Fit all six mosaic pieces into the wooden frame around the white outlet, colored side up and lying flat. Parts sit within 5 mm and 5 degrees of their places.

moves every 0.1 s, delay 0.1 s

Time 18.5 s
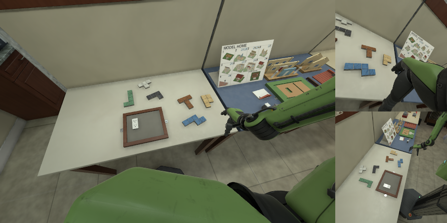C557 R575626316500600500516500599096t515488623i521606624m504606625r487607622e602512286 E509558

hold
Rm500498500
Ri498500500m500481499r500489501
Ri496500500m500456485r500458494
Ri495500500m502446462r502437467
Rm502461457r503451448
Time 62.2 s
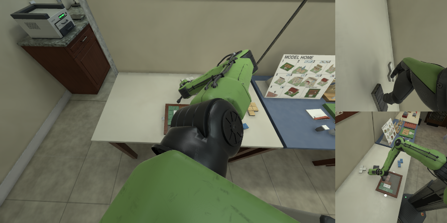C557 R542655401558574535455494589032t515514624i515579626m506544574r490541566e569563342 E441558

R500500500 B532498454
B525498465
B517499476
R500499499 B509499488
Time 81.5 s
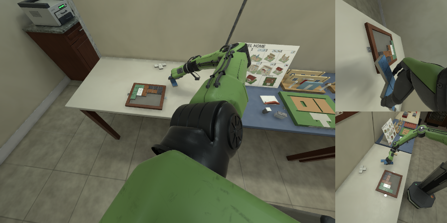C557 R516643419482581556405500470047t515504625i515588625m506545563r490543556e562559347 E441558

R530500464499472502500
R534501457499471503500
R537503451499471504500
R538504449498473504500
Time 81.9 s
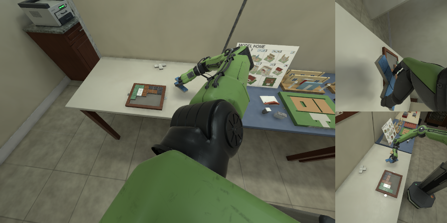C557 R528644404459580544424496435047t515504625i515588625m506545563r490543556e565561345 E441558

R534504456498479504500
R526504466497487503500
R514503480498493501500
R505501491
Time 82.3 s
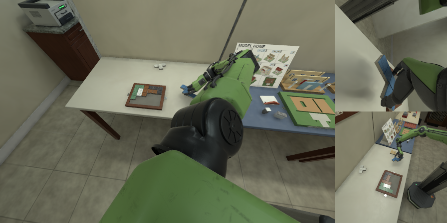C557 R540646388445578530443491418047t516504625i515588625m506545563r490543556e569563342 E441558

hold
hold
hold
hold
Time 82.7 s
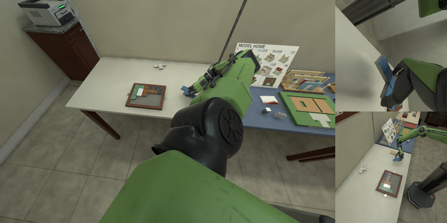C557 R540646386445579529444491418047t516504625i515588625m506545563r490543556e569562342 E441558

hold
R500500499
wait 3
B500500503
B499500514
B498500530
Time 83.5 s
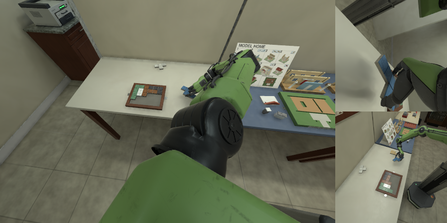C557 R540646386445579529444491418047t516504625i515588625m506545563r490543556e569563342 E441558

R498499500 B497500546
B497500558
R497499500 B497500568
B496500574
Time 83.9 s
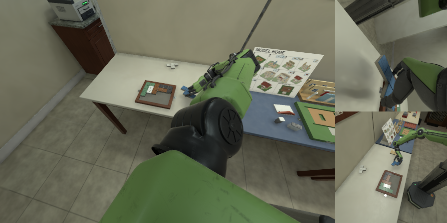C557 R540646386445579529444491418047t516504625i515588625m506545563r490543556e569562342 E441558

B496500576
B496500575
B496500570
B496500562
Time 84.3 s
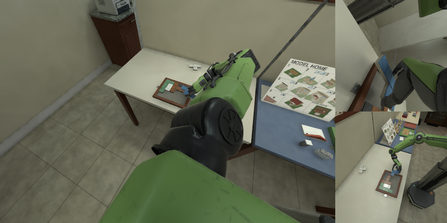C557 R540646386445579528444491418047t516504625i515588625m506545563r490543556e572562340 E441558

B497500550
B498500536
R502499499 B499500520
hold
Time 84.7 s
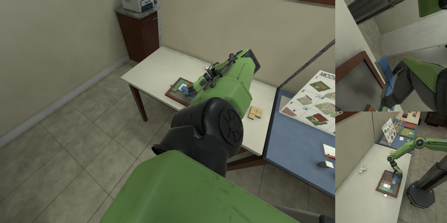C557 R540646386445579528444491418047t516504625i515588625m506545563r490543556e570562341 E441558

hold
R501499500
hold
hold
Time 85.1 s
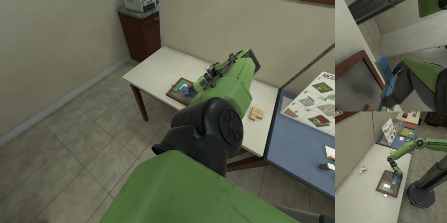C557 R540646386445579529444491418047t516504625i515588625m506545563r490543556e569562342 E441558

hold
R500502499
R500508499e500509500
R500516500e500517500
R500521501e499523501
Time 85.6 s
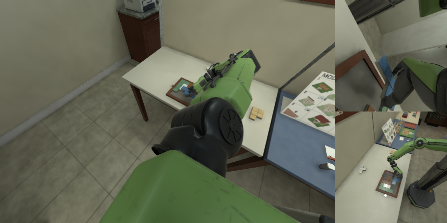C557 R540647386446579529444491418047t516504625i515588625m506545563r490543556e569563342 E441558

R500519501e499521501
R500512500e500513500
hold
hold
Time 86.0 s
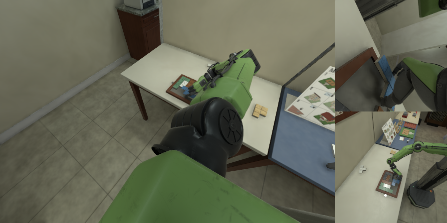C557 R540646386445579528444491418047t516504625i515588625m506545563r490543556e569562341 E441558

hold
hold
hold
R503503500502500499500
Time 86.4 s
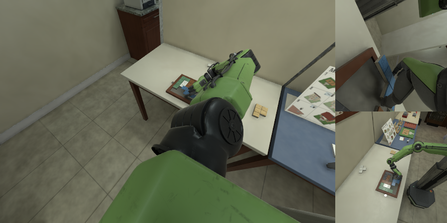C557 R540646386445579529444491418047t516504625i515588625m506545563r490543556e569562342 E441558

R506506499503500499500
R505507499504500499500
R502506499503500498500
R499504500
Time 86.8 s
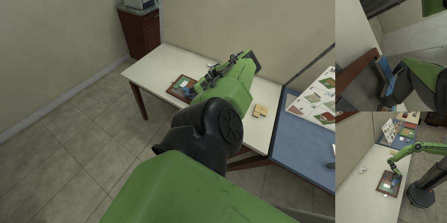C557 R542648386446578532444495418047t516504625i515588625m506545563r490543556e570563341 E441558

R499503500501500499500
hold
hold
hold
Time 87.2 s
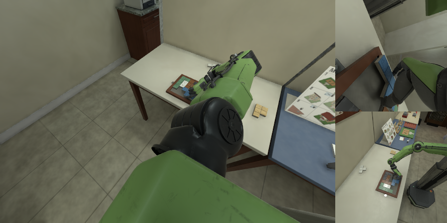C557 R542650386448579533444497417047t516504625i515588625m506545563r490543556e570563341 E441558

hold
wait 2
R499499500
hold
hold
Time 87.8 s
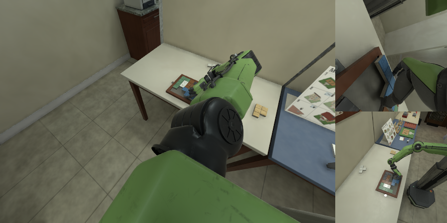C557 R542650386448579533444497417047t516504625i515588625m506545563r490543556e570563341 E441558

hold
R500502500501500499500
R500504500502500499500
R500506499503500499500
R500506499503500499500
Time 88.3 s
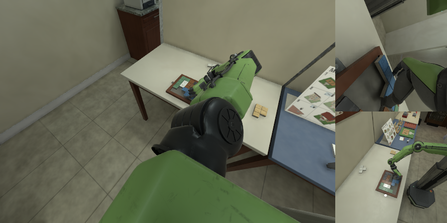C557 R542651387448579534444499417047t516504625i515588625m506545563r490543556e570563341 E441558

R499504499501501499500
R498501500499502500500t501524498i502477498
Rt500508500i500492500
Rt500499500i500501500
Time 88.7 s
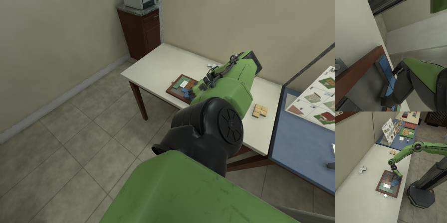C557 R541653386449578536443500418047t516504625i515588625m506545563r490543556e570563341 E441558

Rt500498500i500502500
Rt500497500i500503500
Ri500503500
Rt500499500i500504500m500499503r500499503
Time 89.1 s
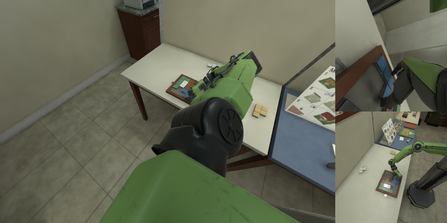C557 R541652387449578536442500418052t516501625i515591625m506545563r490543556e570563341 E441558

Rm500500506r500499505
Rt499500500m500500506r500499505
Rm500500506r500499505
Rm500499505r500499504
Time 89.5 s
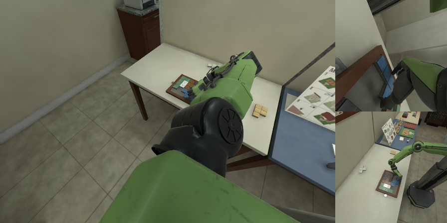C557 R541652387449578536442500418054t515500625i515594625m506545570r490542562e570563341 E441558

Rt500499500m500499504r500498504
Rr500499502
R500499500
R499491503497500502500
R498481510495502503500
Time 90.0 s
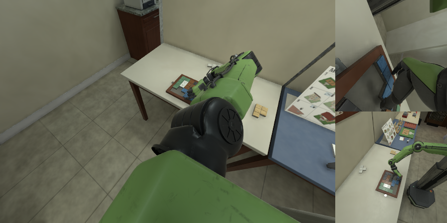C557 R541652387449578536442500418055t515499624i515594625m506544574r490540566e570563341 E441558

R497477528496509500500
R498479544498518496500t500496500i500505500
R504485548498524494500
R512490542497528495500
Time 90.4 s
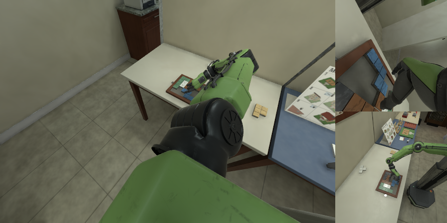C557 R541645397454580538432496426057t515498625i515596625m506544574r490540566e568562343 E441558

R520496534496529497500
R525501526495530498500
R528506519493529499500
R528509513493528501500
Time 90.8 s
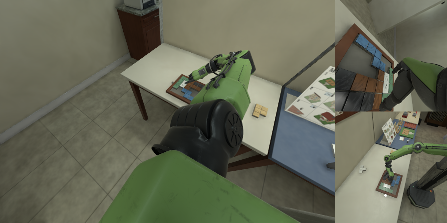C557 R548642412476585547409497458061t515495624i515599625m506544574r490540566e567564343 E441558

R524511507494523502500
R519511502495518502500
R511507500497510501500
hold
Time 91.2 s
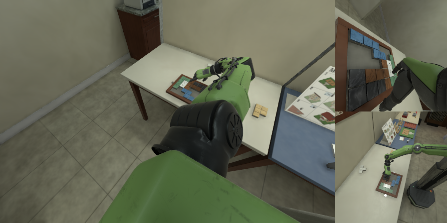C557 R559646415490589544401493491061t515495624i515599625m506544574r490540566e569568340 E441558

hold
hold
R500499500 B500500497
B501500489
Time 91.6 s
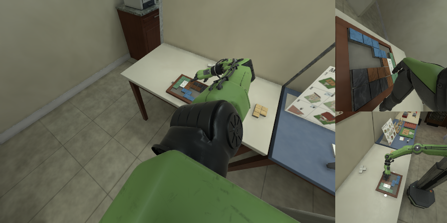C557 R560647415491590543400493495061t515495624i515599625m506544574r490540566e569569340 E441558

B502500476
R501500500 B503500462
B504500449
R502500499500500500500 B505500439
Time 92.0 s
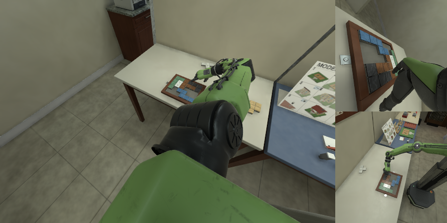C557 R560647415491590543400493495061t515495624i515599625m506544574r490540566e568569341 E441558

R502500499 B505500431
B506500424
B506500420
B507500418
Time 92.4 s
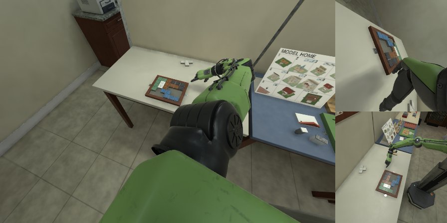C557 R561647415492590543400493495061t515495624i515599625m506544574r490540566e567569341 E441558

R500500500 B506500419
B506500421
B506500427
B506500435
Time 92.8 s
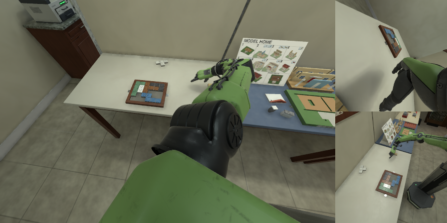C557 R561647415491590543400493495061t515495624i515599625m506544574r490540566e567569341 E441558

B505500444
B503500454
R499499500 B502500467
R498499500 B502500481
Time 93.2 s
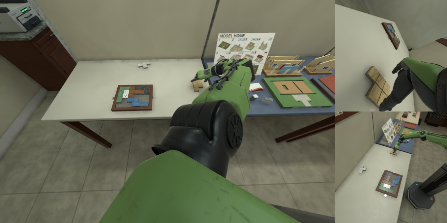C557 R561647415491590543400493495061t515495624i515599625m506544574r490540566e569569340 E441558

hold
R497500501
hold
hold
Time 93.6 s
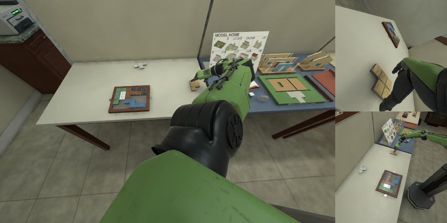C557 R560647415491590543400493495061t515495624i515599625m506544574r490540566e570569340 E441558

hold
R495503501501499499500
R490507502503499499500
R489513502505499498500
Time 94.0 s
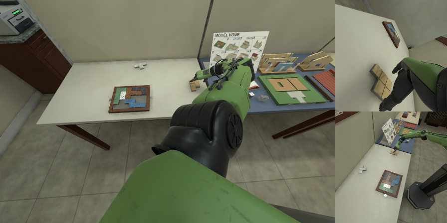C557 R558648416492589545400494494061t515495624i515599625m506544574r490540566e569569340 E441558

R492518501507499497500
R496518500507500496500
R498515499505500497500
R500509499503501498500
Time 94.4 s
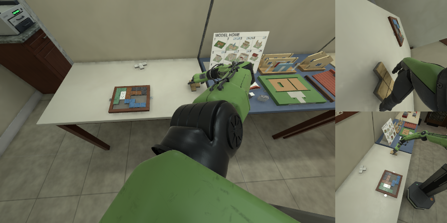C557 R556654416495585552400499493061t515495624i515599625m506544574r490540566e570571338 E441558

R500506499502500499500
hold
R500501500501500500500
hold
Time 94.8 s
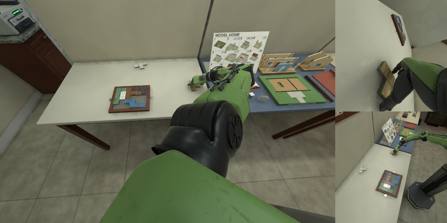C557 R556657416496584554400500493061t515495624i515599625m506544574r490540566e571572337 E441558

hold
Rt500504500i500496500
Rt500512500i500488500
Ri500488500
Rt500510500i500489500
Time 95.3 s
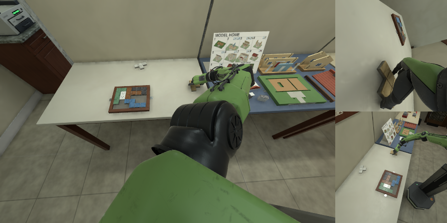C557 R556657416496584554400500493048t515504624i515590625m506544574r490540566e571573337 E441558

Rt500504500i500495500
Rt501515500i501485500m500500498r500500498
Rt501527498i502474498m500500497r500500497
Rt501530497i502471497m500500497r500500497
R500498500499500500500t501531496i502469496m500500497r500500497
R500490500497500502500m500500497r500500497
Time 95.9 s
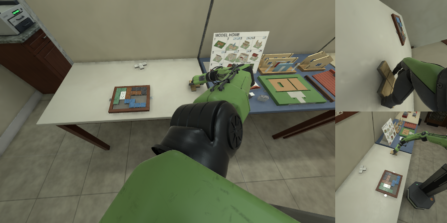C557 R556657416497584554400500494046t515505624i515589625m506544570r490540562e571572337 E441558

R499481502494499503500m500500497r500500497
R493475507493501503500i503468496m500500497r500501497
R485473514494503502500
R470480523497508500500m500500497r500501498
